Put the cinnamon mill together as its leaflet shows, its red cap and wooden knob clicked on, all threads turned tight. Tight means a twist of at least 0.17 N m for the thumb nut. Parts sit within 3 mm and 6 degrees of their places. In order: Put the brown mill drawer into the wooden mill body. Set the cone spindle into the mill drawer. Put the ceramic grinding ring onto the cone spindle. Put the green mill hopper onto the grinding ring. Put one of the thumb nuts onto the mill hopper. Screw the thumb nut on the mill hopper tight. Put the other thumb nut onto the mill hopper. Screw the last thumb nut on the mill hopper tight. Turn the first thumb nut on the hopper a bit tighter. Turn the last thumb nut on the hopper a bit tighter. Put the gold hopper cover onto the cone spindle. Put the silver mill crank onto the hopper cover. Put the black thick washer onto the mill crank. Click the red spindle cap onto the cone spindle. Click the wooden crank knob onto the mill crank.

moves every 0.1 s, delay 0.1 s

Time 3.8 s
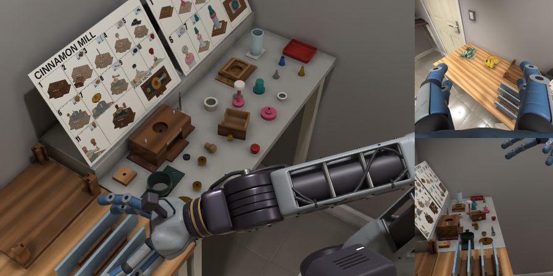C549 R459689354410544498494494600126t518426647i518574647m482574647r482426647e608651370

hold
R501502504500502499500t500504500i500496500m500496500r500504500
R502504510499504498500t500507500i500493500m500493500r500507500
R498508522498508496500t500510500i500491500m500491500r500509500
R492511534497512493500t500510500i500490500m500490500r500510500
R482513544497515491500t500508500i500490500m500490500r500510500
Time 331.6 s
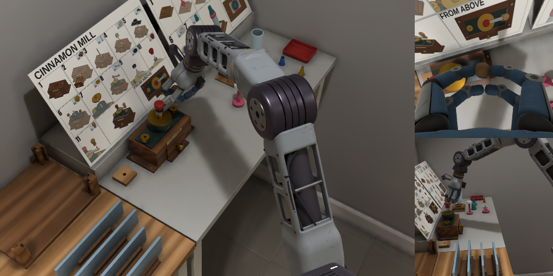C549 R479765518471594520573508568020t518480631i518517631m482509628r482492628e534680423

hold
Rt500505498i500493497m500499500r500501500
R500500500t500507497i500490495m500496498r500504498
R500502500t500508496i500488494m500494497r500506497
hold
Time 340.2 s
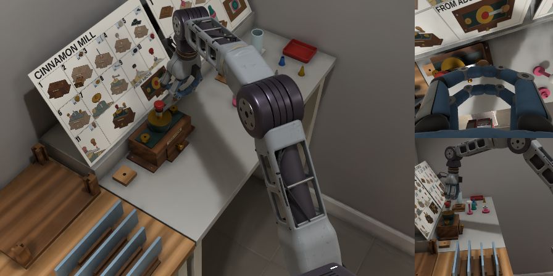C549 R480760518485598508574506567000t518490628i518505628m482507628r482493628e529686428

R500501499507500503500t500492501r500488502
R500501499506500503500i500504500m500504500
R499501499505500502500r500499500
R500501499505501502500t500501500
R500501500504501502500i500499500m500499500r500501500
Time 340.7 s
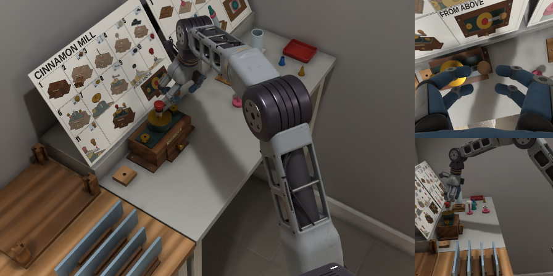C549 R480761517481596518574502567038t518473631i518527631m482527630r482473631e532681422

R500500500502500501500
hold
Rt500501500i500499500m500499500r500501500
hold
R500501500
R500506501
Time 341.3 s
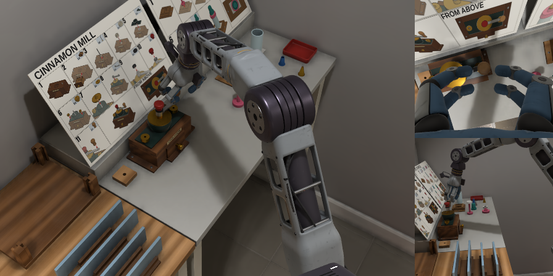C549 R479761517479595523574500567035t518475631i518526630m482526630r482474630e532680420

R500511501
R500514501
R500512500
R500508500
hold
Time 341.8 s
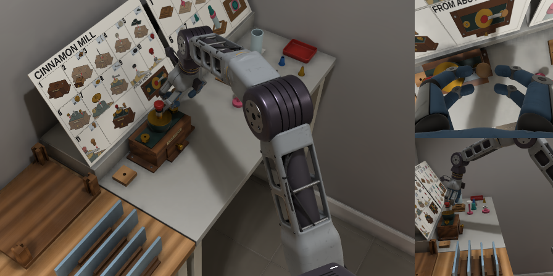C549 R479766518479595523574500567035t518475631i518526630m482526630r482474630e532680422

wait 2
Rt500503500i500497500m500497500r500503500
Rt500506500i500493500m500493500r500507500
Rt500509500i500490500m500490500r500510500
Rt500510500i500490500m500490500r500510500
Rt500501498i500494497m500495497r500506497
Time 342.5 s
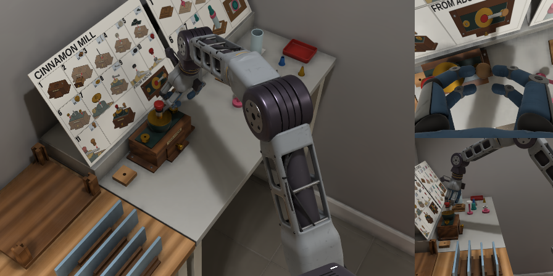C549 R479766518479595523574500567023t518480631i518520631m482520630r482480631e532681422

Rt500507493i500484489m500487491r500513491
Rt500514488i500475481m500480484r500520484
Rt500517489i500475483m500481487r500519487
Rt500521489i500472483m500484492r500516492
Rt500521488i500471482r500516492
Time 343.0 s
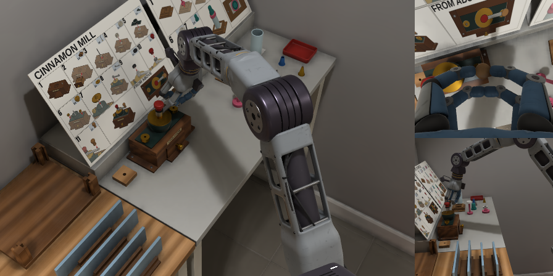C549 R479766518479595523574500567020t518481630i518517629m482506623r482494623e532681422

Rm500484491
Rt500519488i500472482m500486491r500514491
Rt500516490i500476485m500489494r500511493
R500500500t500512493i500481490m500494497r500506497
R500498500t500510494i500484492m500497499r500503498
Rt500509495i500486493m500499500r500502499
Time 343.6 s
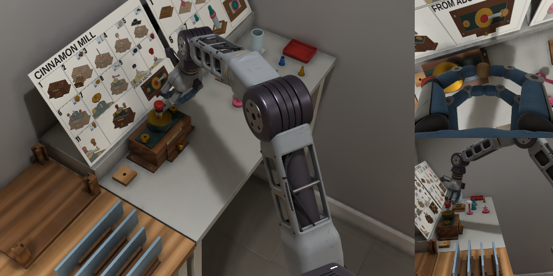C549 R479766518479595523574500567019t519482631i518517631m482506626r482494626e532681422

Rt500508496i500488494m500500501r500501500
Rr500500499
R500499500i500489495m500501500
Rt500508496r500500499
Rt500508495m500499499
Rt500510494i500486493m500497498r500503499
R500498500m500496498r500504498
R500497500t499511494i500485492m500496498
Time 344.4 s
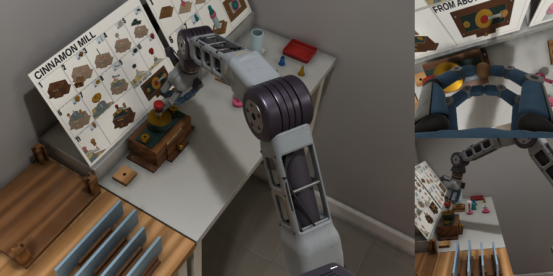C549 R479765518479595523574500567019t519481631i518517631m482507626r482493626e532680422

R500497500r500504498
hold
hold
hold
R500498500
R500497500
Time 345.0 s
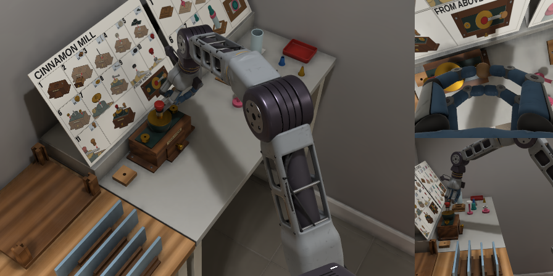C549 R479765518479595523574500567019t518481631i518517631m482507626r482494626e532680421

R500497500
Rt501510494i500486493m500497498r500503498
hold
hold
R500501499501500500500
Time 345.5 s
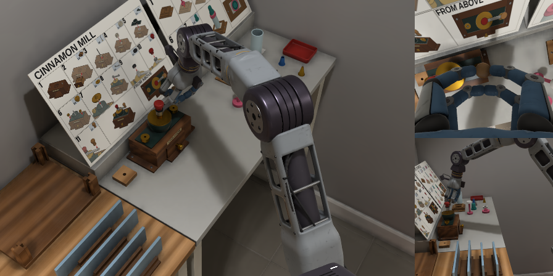C549 R479764518479595523574500567019t518481631i518517631m482507626r482494626e532680421

R499503498
R498504498502500499500
R498504498
R499503498501501499500
hold
